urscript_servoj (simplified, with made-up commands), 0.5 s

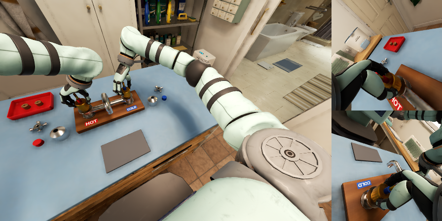R joints 85 39 -57 61 151 -111 -43, 559 -92 102, 0 0 -100, -49 87 0, 35, tips 12 15 104, 20 63 105, 5 62 105. L joints 124 26 -118 77 137 -106 173, 559 85 100, 0 0 -100, -27 -96 0, 35, tips 13 -15 104, 20 -63 105, 5 -62 105. Torso joints 212. Base. Camera 150 -42 465, 49 -36 -79, -49 -87 8
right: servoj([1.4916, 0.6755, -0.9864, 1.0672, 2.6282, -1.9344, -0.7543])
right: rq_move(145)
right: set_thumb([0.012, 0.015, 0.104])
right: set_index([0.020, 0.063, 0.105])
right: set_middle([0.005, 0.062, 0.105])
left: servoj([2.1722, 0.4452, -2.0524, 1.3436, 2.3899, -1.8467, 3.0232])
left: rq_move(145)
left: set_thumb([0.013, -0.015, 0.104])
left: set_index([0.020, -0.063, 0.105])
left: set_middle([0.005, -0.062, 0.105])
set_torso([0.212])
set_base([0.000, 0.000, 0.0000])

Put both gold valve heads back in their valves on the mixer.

right: servoj([1.4776, 0.6714, -0.9844, 1.0669, 2.6123, -1.9246, -0.7670])
right: rq_move(192)
right: set_thumb([0.014, 0.030, 0.101])
right: set_index([0.019, 0.055, 0.104])
right: set_middle([0.005, 0.055, 0.103])
left: servoj([2.1588, 0.4405, -2.0554, 1.3457, 2.3749, -1.8325, 3.0263])
left: rq_move(192)
left: set_thumb([0.014, -0.030, 0.101])
left: set_index([0.019, -0.055, 0.104])
left: set_middle([0.005, -0.054, 0.103])
